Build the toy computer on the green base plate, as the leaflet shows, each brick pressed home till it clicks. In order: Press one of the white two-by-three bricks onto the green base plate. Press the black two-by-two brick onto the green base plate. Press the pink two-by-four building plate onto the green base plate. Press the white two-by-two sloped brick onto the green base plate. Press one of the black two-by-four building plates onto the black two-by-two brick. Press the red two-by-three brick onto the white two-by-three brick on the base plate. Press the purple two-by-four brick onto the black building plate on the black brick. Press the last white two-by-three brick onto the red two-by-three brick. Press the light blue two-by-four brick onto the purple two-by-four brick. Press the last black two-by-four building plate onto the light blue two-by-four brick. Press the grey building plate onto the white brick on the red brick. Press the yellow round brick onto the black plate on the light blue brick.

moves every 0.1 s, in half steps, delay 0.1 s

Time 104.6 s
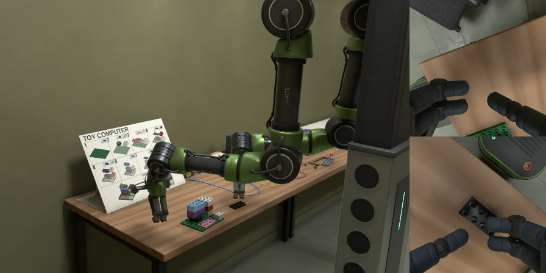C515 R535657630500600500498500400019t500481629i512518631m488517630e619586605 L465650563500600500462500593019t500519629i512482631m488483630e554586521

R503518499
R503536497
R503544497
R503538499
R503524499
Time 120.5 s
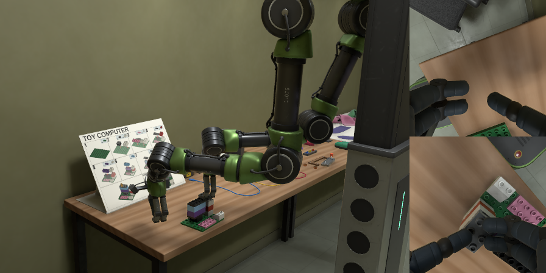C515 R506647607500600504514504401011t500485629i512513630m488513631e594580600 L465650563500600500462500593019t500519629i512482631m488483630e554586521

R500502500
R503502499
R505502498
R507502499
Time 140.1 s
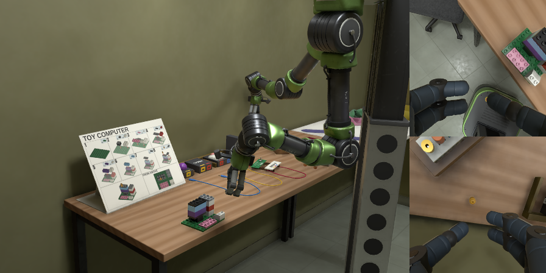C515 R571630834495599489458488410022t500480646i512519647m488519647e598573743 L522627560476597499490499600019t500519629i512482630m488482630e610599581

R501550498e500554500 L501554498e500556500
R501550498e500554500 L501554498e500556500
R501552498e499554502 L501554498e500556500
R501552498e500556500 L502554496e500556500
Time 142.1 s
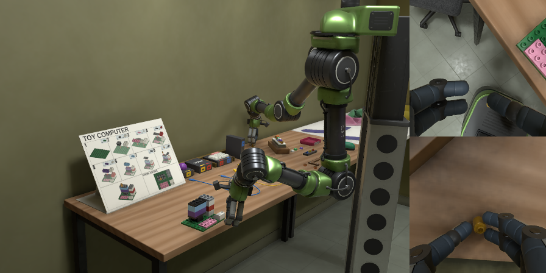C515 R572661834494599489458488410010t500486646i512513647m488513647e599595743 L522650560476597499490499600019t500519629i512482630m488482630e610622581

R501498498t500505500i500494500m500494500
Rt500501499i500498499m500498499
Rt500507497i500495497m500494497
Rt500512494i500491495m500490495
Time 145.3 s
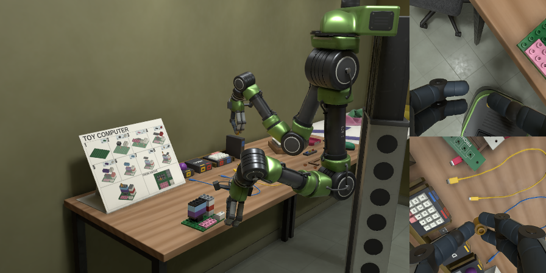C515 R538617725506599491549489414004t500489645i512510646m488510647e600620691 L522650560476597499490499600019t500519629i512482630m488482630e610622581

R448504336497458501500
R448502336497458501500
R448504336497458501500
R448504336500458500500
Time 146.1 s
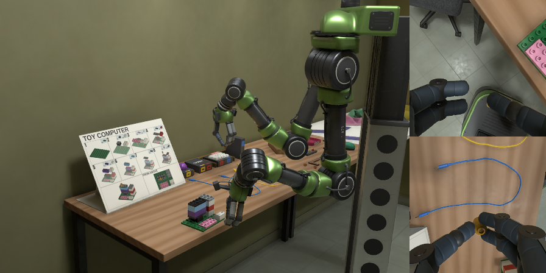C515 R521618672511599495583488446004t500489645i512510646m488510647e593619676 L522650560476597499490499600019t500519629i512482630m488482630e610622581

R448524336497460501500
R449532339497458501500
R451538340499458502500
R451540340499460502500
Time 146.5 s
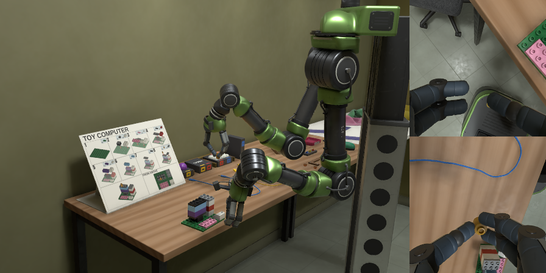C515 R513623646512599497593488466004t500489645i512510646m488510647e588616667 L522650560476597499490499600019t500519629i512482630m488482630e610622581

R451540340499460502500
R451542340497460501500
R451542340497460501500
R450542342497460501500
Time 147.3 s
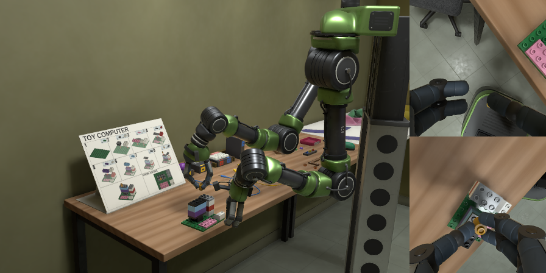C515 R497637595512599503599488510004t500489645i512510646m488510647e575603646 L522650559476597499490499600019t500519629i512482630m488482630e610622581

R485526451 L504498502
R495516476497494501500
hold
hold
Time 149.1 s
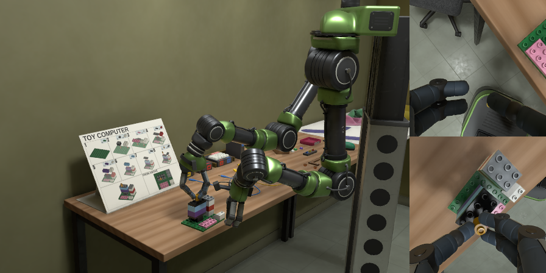C515 R496640591512599499598488514004t500489645i512510646m488510646e574602645 L522650560476597499490499600019t500519629i512482630m488482630e610622581

R502502501
R503502499
R504500500
hold
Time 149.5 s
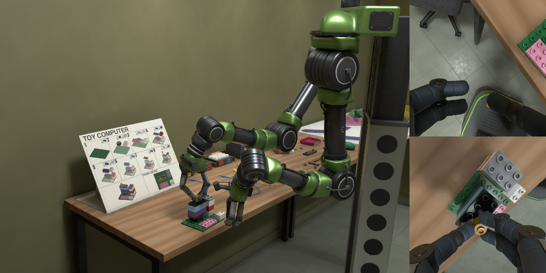C515 R496641591512599499598488514004t500489645i512510646m488510646e574602645 L522650559476597499490499600019t500519629i512482630m488482630e610622581

R505498504
hold
R500500504
R499502502
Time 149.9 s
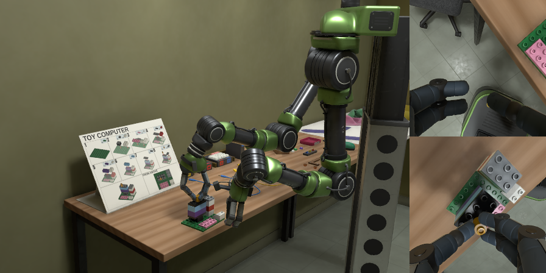C515 R496641591512599499598488514004t500489645i512510646m488510646e575602645 L522650560476597499490499600019t500519629i512482630m488482630e610622581

R500502500
R503502499
hold
hold
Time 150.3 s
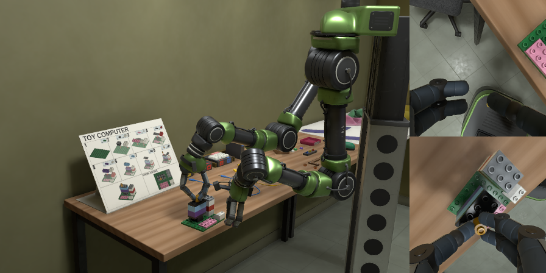C515 R496641591512599499598488514004t500489645i512510646m488510646e574602645 L522650560476597499490499600019t500519629i512482630m488482630e610622581

R504508502
R503514503
R505520504
R505524504
hold
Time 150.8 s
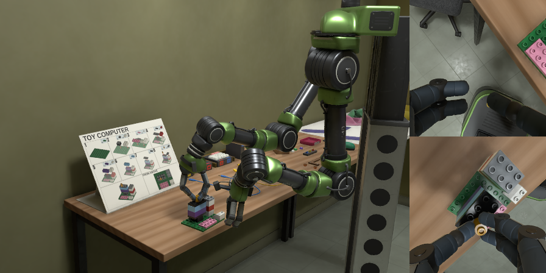C515 R496642591512599499598489514003t500490644i512510646m488510646e574602645 L522650560476597499490499600019t500519629i512482630m488482630e610622581

R506522502m500489496
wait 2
R507522503
R507524503
R507526503
R507528503
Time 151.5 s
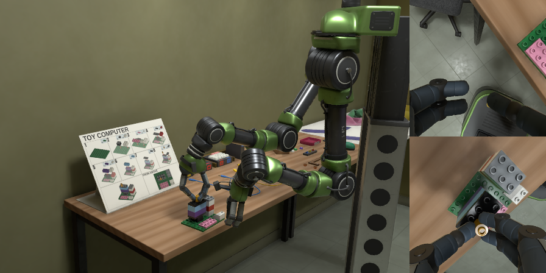C515 R496642592512599498598489514002t500491643i512510646m488510646e574602645 L522650560476597499490499600019t500519629i512482630m488482630e610622581

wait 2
R508518501t500509496i500491497m500491497
R506510500t500503499i500497499m500497499
R506502500t500499500i500501500m500501500
R505496498t500498500i500502500m500502500
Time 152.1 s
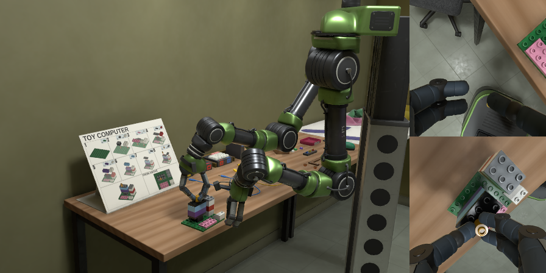C515 R496642592512599499598488514005t500489644i512511646m488511645e574602645 L522650560476597499490499600019t500519629i512482630m488482630e610622581

Rt500497500i500503500m500503500
hold
Rm500503500
Ri500502500
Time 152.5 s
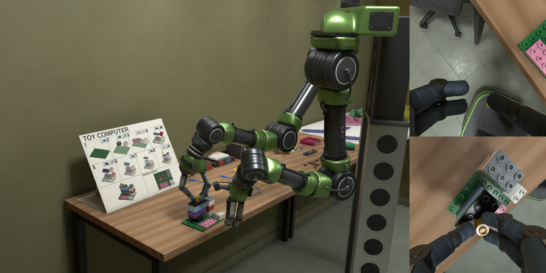C515 R496642591512599499598488514009t500487644i512513646m488514645e574602645 L522650559476597499490499600019t500519629i512482630m488482630e610622581

hold
hold
R502494501i500501500m500501501
R502492501
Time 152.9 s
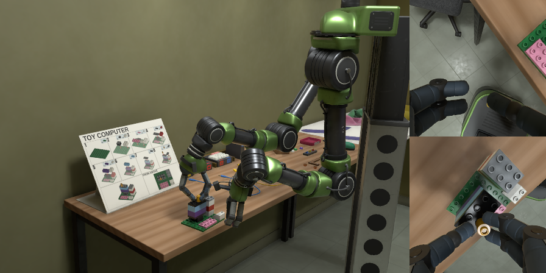C515 R496642591512599499598488514011t500487644i512514646m488515646e574602645 L522650560476597499490499600019t500519629i512482630m488482630e610622581

hold
Rm500499500
hold
hold
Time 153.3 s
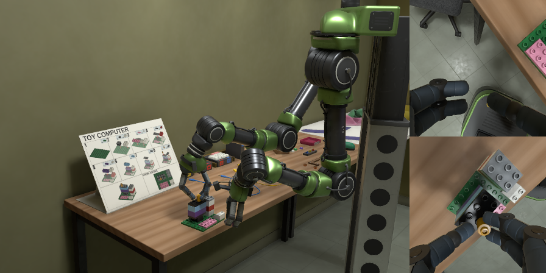C515 R496641591512599499598488514011t500487644i512515646m488516646e574602645 L522650560476597499490499600019t500519629i512482630m488482630e610622581

Rm500499499
Rt500501502i500502501m500501500
hold
hold
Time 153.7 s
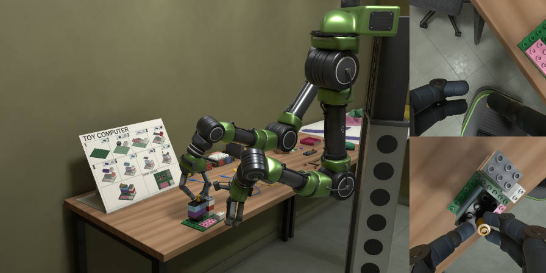C515 R496641591512599499598488514012t500487645i512515646m488516646e574602645 L522650560476597499490499600019t500519629i512482630m488482630e610622581

Rt500504500i500501500
Rt500505500
Rt500505500
Rt500504500
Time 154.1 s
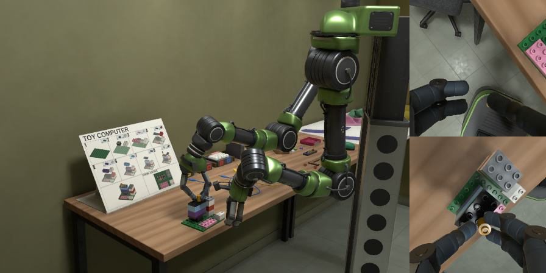C515 R496641591512599499598488514008t500491645i512516646m488516646e574602645 L522650560476597499490499600019t500519629i512482630m488482630e610622581

Rt500502499i500498500m500499500
Rt500507496i500493498m500493498
Rt500513492i500487495m500488495
Rt500515492i500486495m500486495
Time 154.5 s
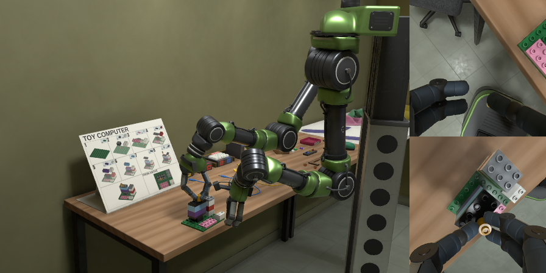C515 R496641591512599499598488514004t500494644i512515646m488515646e574602645 L522650560476597499490499600019t500519629i512482630m488482630e610622581

hold
Ri500487495
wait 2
R499494502503500499500
R496492500505500498500
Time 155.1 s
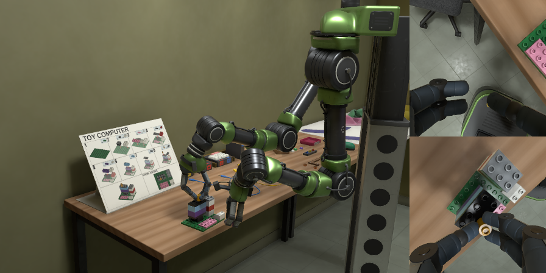C515 R496641591512599499598488514003t500494644i512514646m488515646e574602645 L522650560476597499490499600019t500519629i512482630m488482630e610622581

R494490500509500495500
R494490500509500495500
hold
hold
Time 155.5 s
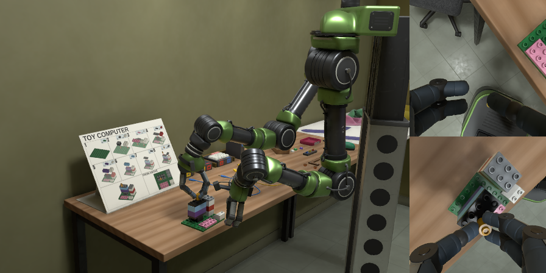C515 R495640591515599503598485514003t500494644i512514646m488515646e572598642 L522650560476597499490499600019t500519629i512482630m488482630e610622581

R502498501502500501500
R502498501
R502498501
hold
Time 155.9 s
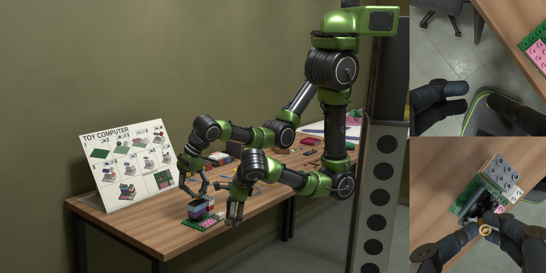C515 R495639591515599504598485514003t500494644i512514646m488515646e571598642 L522650560476597499490499600019t500519629i512482630m488482630e610622581

R502500501
R502504501499500502500
R502506501
R502508501
hold
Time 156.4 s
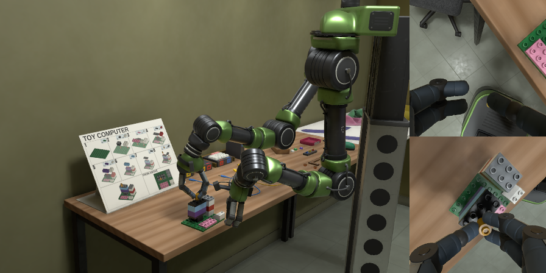C515 R495640591514599504598485514003t500494644i512514646m488515646e572599642 L522650560476597499490499600019t500519629i512482630m488482630e610622581

Rt500513494m500487495
R502500501
hold
R504500502
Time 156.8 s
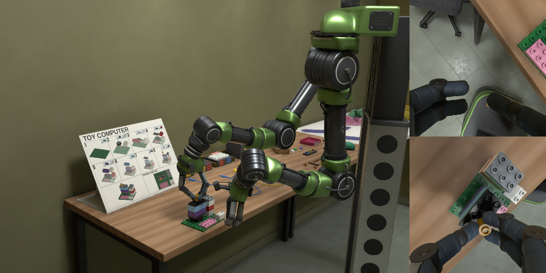C515 R495641591514599504598485514003t500494644i512514646m488514646e572599642 L522650560476597499490499600019t500519629i512482630m488482630e610622581

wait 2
R503498503
R501500503
R501502503
R502502501
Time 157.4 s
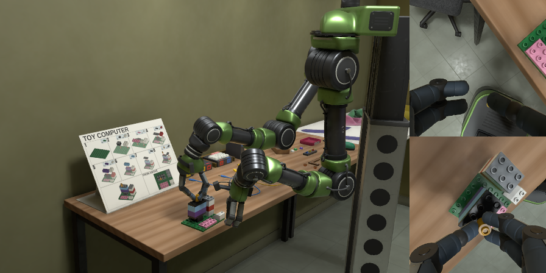C515 R495641591514599504598485514003t500494644i512514646m488514646e572599643 L522650560476597499490499600019t500519629i512482630m488482630e610622581

hold
hold
R504506502
R503512503
R503516503
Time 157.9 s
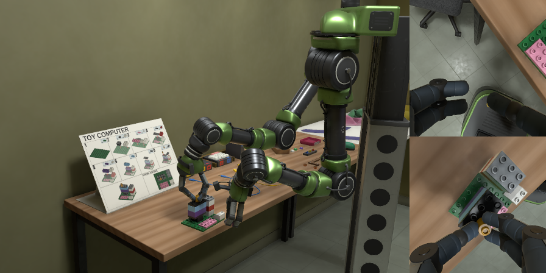C515 R495642591514599504598486514003t500494644i512514646m488514646e572599643 L522650560476597499490499600019t500519629i512482630m488482630e610622581

R505520504
R505520504
Rt500514492m500488496
hold
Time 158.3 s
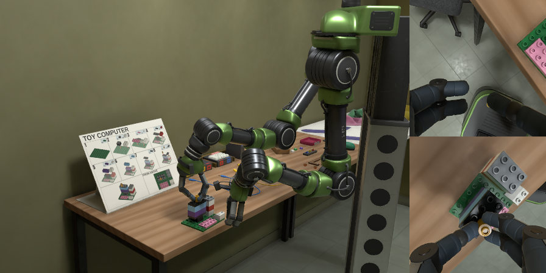C515 R494642591514599504598486514003t500494644i512514646m488514645e572599643 L522650560476597499490499600019t500519629i512482630m488482630e610622581

hold
R506512502t500507497i500494498m500494498
R504506502t500500501i500499500m500499500
R504500500t500498500i500501500m500501500
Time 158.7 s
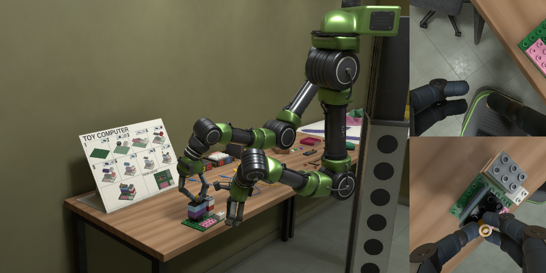C515 R494642591514599504598485514004t500494644i512515646m488515645e572599643 L522650560476597499490499600019t500519629i512482630m488482630e610622581

R504496500t500497500i500502500m500502500
R504496500t500497500i500502500m500503500
Ri500502500
R504496502i500502500
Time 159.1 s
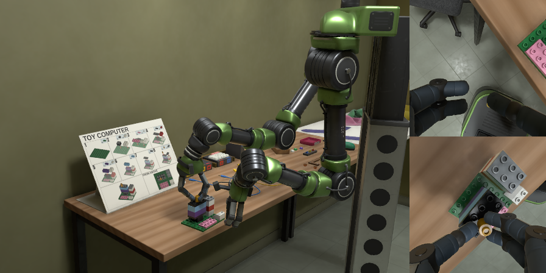C515 R495642591514599504598485514009t500491644i512517646m488518645e572599642 L522650559476597499490499600019t500519629i512482630m488482630e610622581

hold
hold
Ri500501500
R502494501
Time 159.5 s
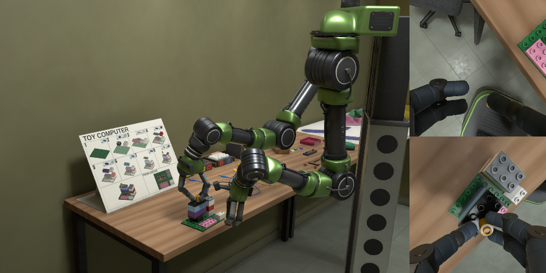C515 R495642591514599504598485514011t500490644i512518646m488519645e572599642 L522650560476597499490499600019t500519629i512482630m488482630e610622581

R502492501
hold
R502494501
hold
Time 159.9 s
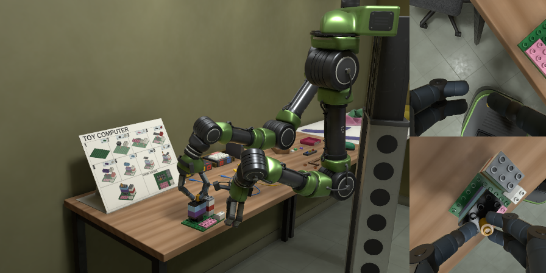C515 R495641591514599504598485514011t500490644i512518646m488519645e572599642 L522650560476597499490499600019t500519629i512482630m488482630e610622581

hold
hold
Rt500501501i500502501m500503501
Rt500501502
Rt500502501
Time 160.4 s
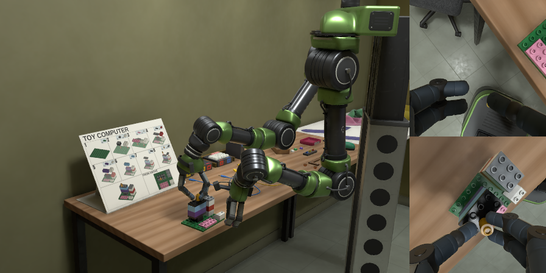C515 R495641591514599504598485514012t500490644i512519646m488520646e572599642 L522650560476597499490499600019t500519629i512482630m488482630e610622581

Rt500503500
Rt500501499i500498500m500499500
Rt500506497i500494498m500494498
Rt500511494i500489497m500489497
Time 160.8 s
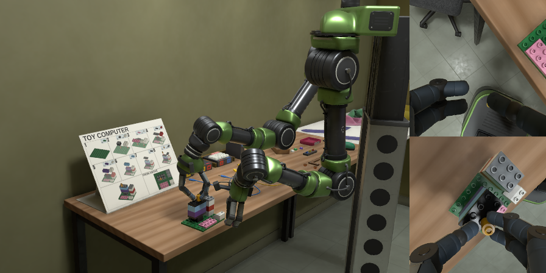C515 R495641591514599504598485514010t500493645i512519646m488521646e572599642 L522650560476597499490499600019t500519629i512482630m488482630e610622581

Rt500514492i500488495m500487496
hold
Rt500512494i500489496m500488496
hold
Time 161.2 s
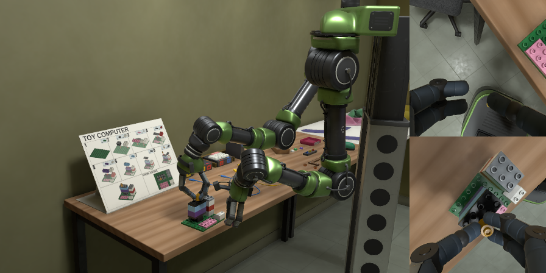C515 R495641591514599504598485514003t500496642i512515645m488518646e572599642 L522650560476597499490499600019t500519629i512482630m488482630e610622581

hold
R488488514i500490497
R469484528497500501500
R438502552497500503500
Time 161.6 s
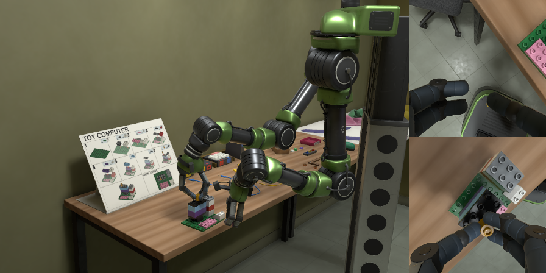C515 R494640592514599504598485514003t500496643i512515645m488518646e571598643 L522650560476597499490499600019t500519629i512482630m488482630e610622581

R418534568496500505500
R424580564
R446608547497500503500
R472606526
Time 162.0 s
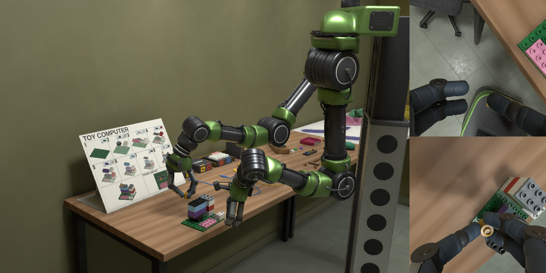C515 R480649602513599502598487514003t500496643i512515646m488518646e565596647 L522650560476597499490499600019t500519629i512482630m488482630e610622581

R491584511
R500554504
R504534502
R504518502
